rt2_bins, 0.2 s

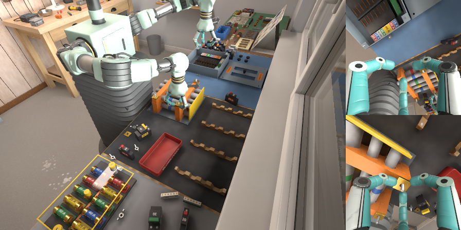R 478 -42 860, 0 0 -100, 2 -100 0, 31, tips 0 -23 132, 21 12 132, -21 11 132. L 448 341 1010, 0 0 -100, 100 0 0, 42, tips 0 29 132, 25 -14 133, -25 -15 132. Base. Camera 812 -667 1492, -36 61 -70, 88 48 -4

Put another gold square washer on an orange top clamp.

0 129 128 128 129 128 129 205 128 119 133 142 134 137 114 135 137 128 128 128 128 128 128 180 128 128 128 128 128 128 128 128 128 128 128 128
